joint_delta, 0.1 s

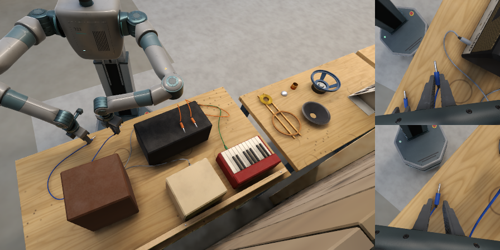R joints 94 22 -122 101 -83 57 -73, 545 -77 44, -11 8 -99, 55 83 0, 28. L joints 80 28 -94 109 -97 88 -129, 523 95 95, -8 5 -100, 51 86 0, 13. Torso joints 802. Base. Camera 1176 360 1168, -53 11 -84, 9 99 8

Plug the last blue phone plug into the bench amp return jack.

R482494492498479485528500 L500500500500500500500487 B500500500
